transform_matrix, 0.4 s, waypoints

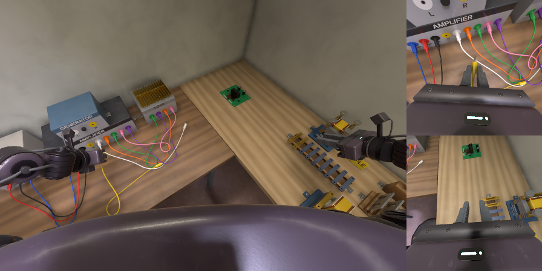R 387 -454 987, 65 31 -70, 43 -90 0, 24. L 403 387 898, 49 7 -87, 14 -99 1, 12. Base. Camera 121 -4 1476, 53 -3 -85, -6 -100 0
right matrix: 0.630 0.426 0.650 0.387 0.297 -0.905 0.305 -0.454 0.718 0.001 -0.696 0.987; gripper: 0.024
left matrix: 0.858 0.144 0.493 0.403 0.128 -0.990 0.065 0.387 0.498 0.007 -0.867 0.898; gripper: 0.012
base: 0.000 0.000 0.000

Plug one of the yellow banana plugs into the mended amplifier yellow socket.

right matrix: 0.629 0.426 0.650 0.387 0.297 -0.905 0.305 -0.455 0.718 0.001 -0.696 0.987
left matrix: 0.790 0.412 0.454 0.430 0.357 -0.911 0.205 0.450 0.498 0.001 -0.867 0.876; gripper: 0.000
